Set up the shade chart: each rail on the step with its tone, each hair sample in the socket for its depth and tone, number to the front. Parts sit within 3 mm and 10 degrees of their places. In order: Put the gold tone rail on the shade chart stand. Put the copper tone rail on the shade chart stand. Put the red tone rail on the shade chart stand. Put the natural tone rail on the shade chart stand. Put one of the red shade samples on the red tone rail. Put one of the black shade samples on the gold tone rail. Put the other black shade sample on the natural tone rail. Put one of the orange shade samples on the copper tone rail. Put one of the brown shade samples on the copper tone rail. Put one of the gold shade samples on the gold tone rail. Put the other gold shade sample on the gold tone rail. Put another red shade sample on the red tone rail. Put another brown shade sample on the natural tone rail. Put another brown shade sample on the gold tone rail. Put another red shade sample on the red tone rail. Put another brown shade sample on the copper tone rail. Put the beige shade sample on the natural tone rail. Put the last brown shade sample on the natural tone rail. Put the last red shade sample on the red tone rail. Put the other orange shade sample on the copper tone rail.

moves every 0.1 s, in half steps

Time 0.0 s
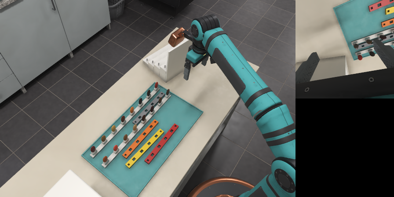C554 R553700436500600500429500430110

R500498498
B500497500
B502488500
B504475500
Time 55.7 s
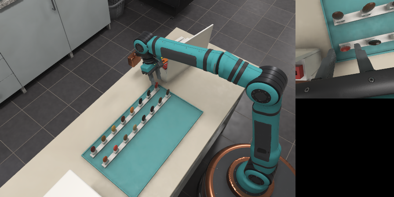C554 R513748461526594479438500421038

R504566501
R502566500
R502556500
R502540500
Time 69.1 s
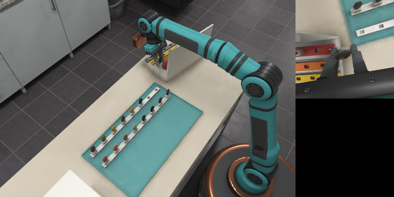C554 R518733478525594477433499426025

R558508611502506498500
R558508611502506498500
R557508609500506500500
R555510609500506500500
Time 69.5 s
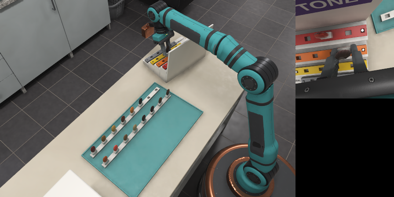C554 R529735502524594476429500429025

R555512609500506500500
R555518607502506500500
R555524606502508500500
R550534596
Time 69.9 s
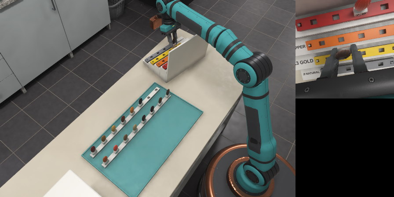C554 R539738522522594475426499432025

R544540583500506500500
R530544556
R516538530
R505524509
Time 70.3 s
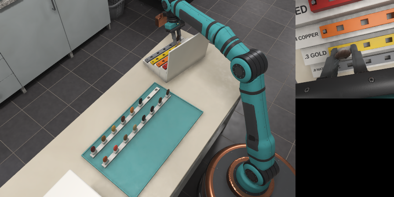C554 R545746535522594473424499435025

hold
hold
hold
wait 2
R497498496
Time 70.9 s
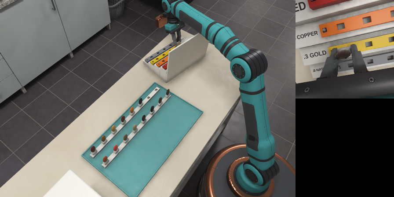C554 R545748535522594474425499434025

R497498494
hold
hold
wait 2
R500500500
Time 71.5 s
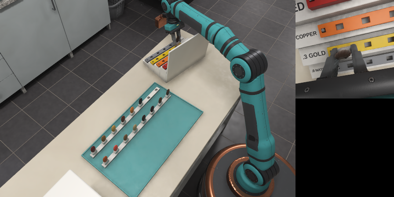C554 R545748535522594474425499434025

R500502502
R500506500
R500508498
R500510498
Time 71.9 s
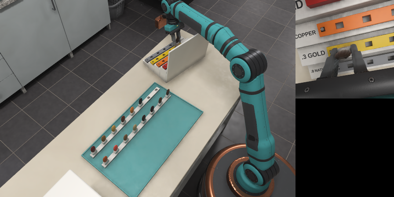C554 R545749535522594474425499434025

R500510498
R502510498
R502510498
R500510498
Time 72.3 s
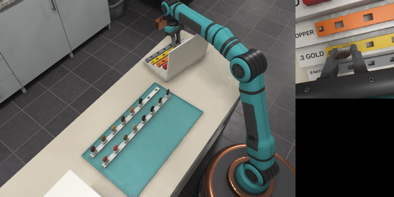C554 R545752535522594474425499434025

R500510498
hold
hold
hold
R500498498502500500513
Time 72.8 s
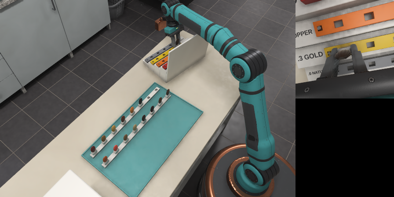C554 R545753535522594474425499434025

hold
hold
hold
hold
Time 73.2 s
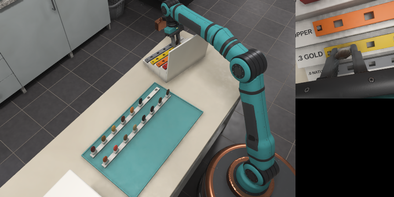C554 R545753535522594475425500434035

hold
hold
hold
hold
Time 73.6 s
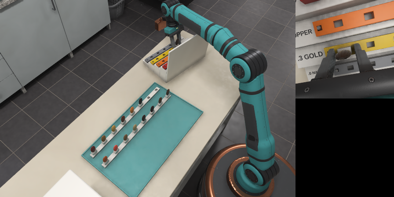C554 R545753535522594475425500434038

hold
R502472498
R502442498
R499412496500500500500
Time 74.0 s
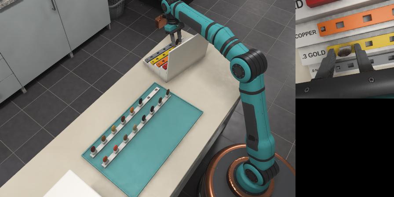C554 R545747535522594475425500434038

R497398492
R489392475
R478396455500498500500
R463422424500496500500
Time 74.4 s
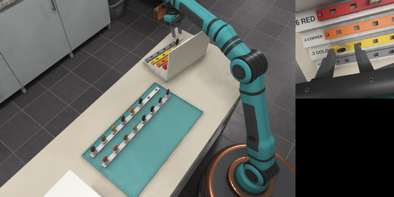C554 R542728530522594475425500434038

R450452404500494500500
R443484391500494500500
R442502387502494502500
R442518387500494502500
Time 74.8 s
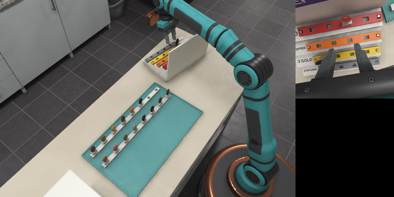C554 R533725513523594476427500431038

R442524389500494502500
R443528391500494502500
R443530391
R444528389502496502500
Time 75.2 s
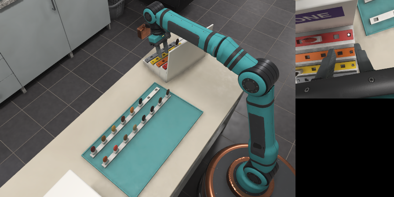C554 R521731490523595478430500428038

R442530389500494502500
R443528391500494502500
R443528391500494502500
R445530391500494502500
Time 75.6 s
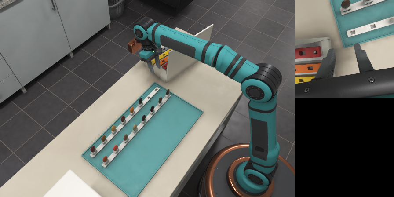C554 R510737469524595480433501425038

R445530391500494502500
R445528391501496504500
R445528393501496504500
R447526396500494502500
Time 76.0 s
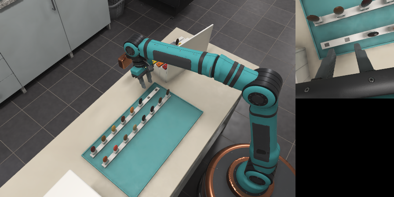C554 R501743451523595481436500423038

R451526406500494502500
R461520425
R475512447500498502500
R488504471
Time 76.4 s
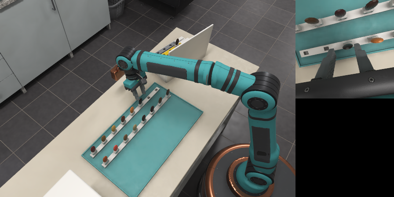C554 R493747435523596482438501421038

hold
hold
hold
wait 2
R504498501
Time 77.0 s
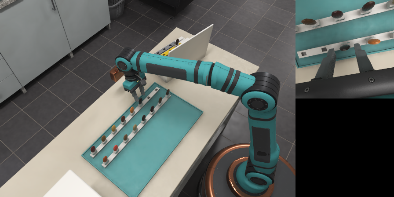C554 R493747435523596482438500421038

R505498503
hold
R504496501
hold
hold
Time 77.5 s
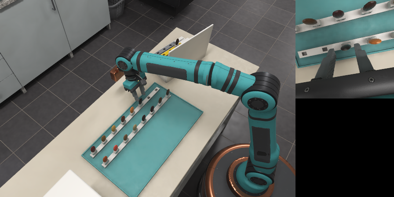C554 R493747435523596482438500421038

hold
R504522499
R504546497
R504564497
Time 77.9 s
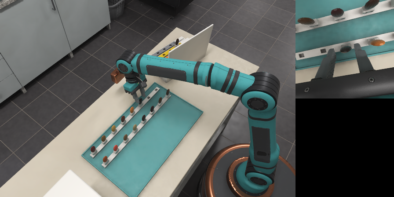C554 R493753435523596482438500421038

R502564500
R502554502
R502540502
R502520500
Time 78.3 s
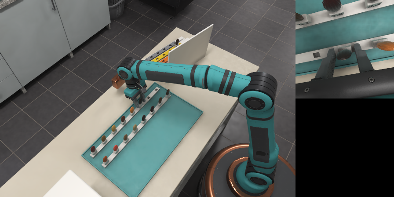C554 R493762435523596482438500421038

hold
hold
R502496500500500500481
hold
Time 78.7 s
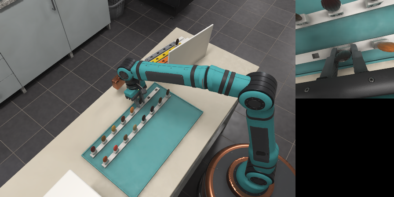C554 R493763435523596482438500421025

hold
hold
R504498499500500500492
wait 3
R502484500
R502472500
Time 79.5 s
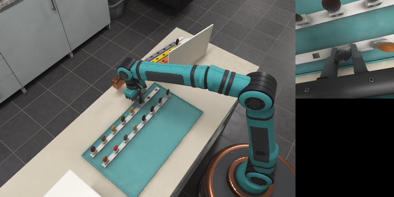C554 R493763435523596482438500421025

R502462500
R504460501
R505450509
R511438521
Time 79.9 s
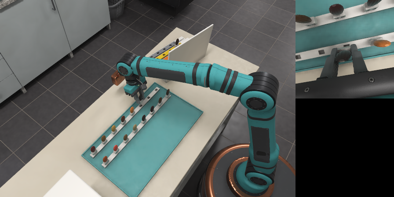C554 R493754436523596482438500421025

R521434548500502500500
R530436573500504500500
R537448596500506500500
R540462603
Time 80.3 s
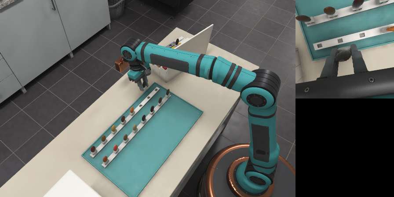C554 R498744450522596481436500423025

R543474609500504500500
R544484611500504500500
R546488613502506500500
R546492613502506500500
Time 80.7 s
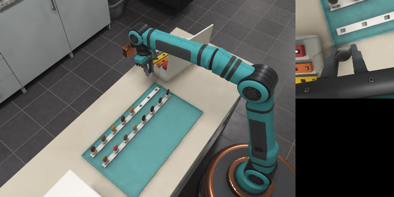C554 R506741471522596480433500425025

R546492611502506500500
R544494611500504500500
R544494611500504500500
R544494611500504500500
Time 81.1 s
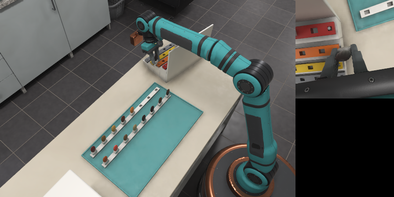C554 R513740489521596480431500427025

R544492611502506500500
R544494611502506500500
R544494611502506498500
R546496611500504498500
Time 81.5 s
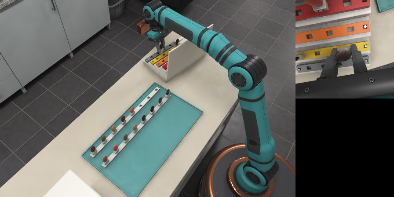C554 R521739513520596479428500430025

R546498611500504500500
R545502609500506500500
R547512607
R548524600502506500500
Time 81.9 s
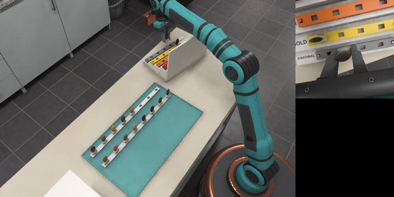C554 R530741534520596478426500433025

R548540582
R542554559500504500500
R532554530
R519546509
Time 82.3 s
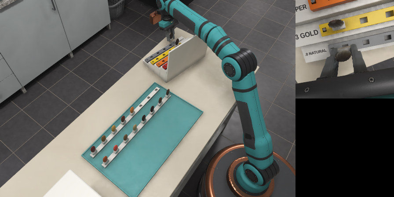C554 R536750544519596477424499435025

R510524499502500500500
hold
hold
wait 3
R497498496
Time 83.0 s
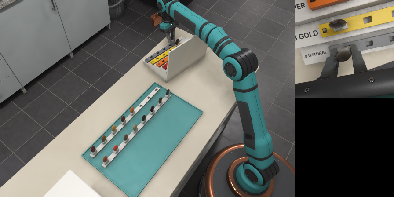C554 R538753545519596478424500435025

R497498494
hold
R499496496
hold
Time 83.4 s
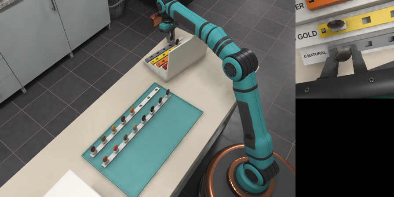C554 R537753544519596478424500435025

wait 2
R500500498
R498502498
R498506498
R498508498
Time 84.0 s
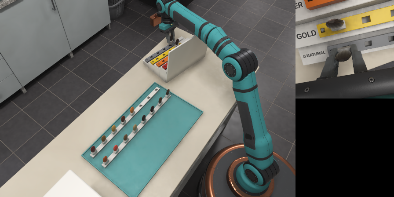C554 R537754544519596478424500435025

R500510498
R500510498
R500510498
R500510498
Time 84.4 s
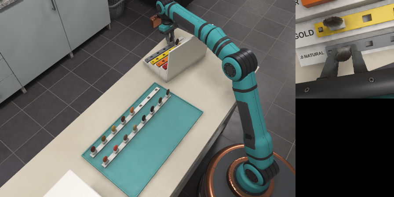C554 R537756544519596478424500435025

R502510498
R502510498
R502508498
hold
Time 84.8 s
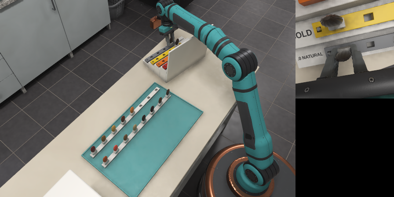C554 R537759544519596478424500435025

hold
hold
R500498498500500500513
hold
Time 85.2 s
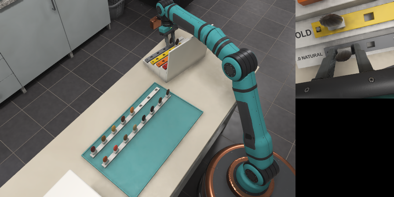C554 R537759544519596478424500435038

hold
hold
hold
hold
R500472498
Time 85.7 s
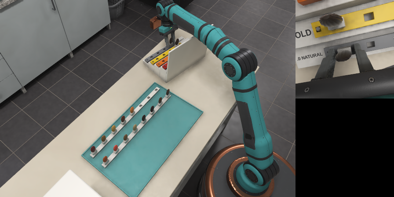C554 R537759544519596478424500435038

R500444498
R499416496
R499402492
R493394479
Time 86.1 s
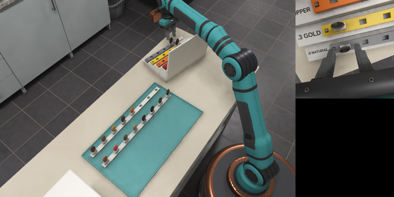C554 R537744544519596478424500435038

R484394460500498498500
R470414429500496498500
R459440407
R451468390498496500500
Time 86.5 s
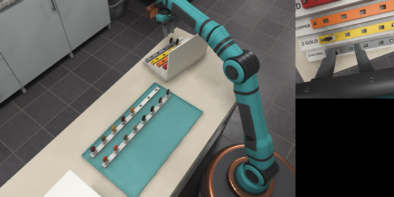C554 R531730531520596478426501433038

R450488386498494500500
R448504384
R450512386500496498500
R450516386500496498500
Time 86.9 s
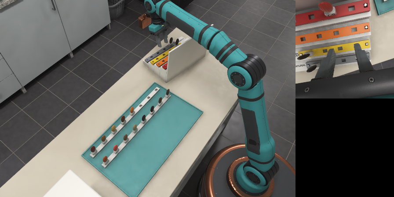C554 R522730512521595478428501431038

R450518386498494500500
R450520386498494500500
R450518388
R450518388498496500500
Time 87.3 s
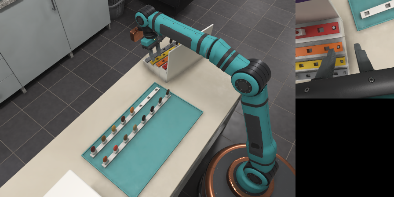C554 R512735488523595479430501428038

R450518388498496500500
R450520388498494500500
R450520388
R452518387500496500500
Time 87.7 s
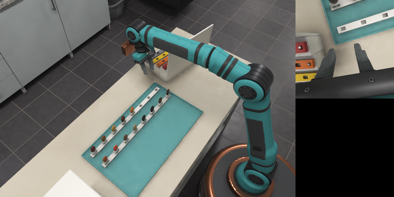C554 R502739467524595479433500426038

R452518387498496500500
R452518387498494498500
R450518388
R450518388498496500500
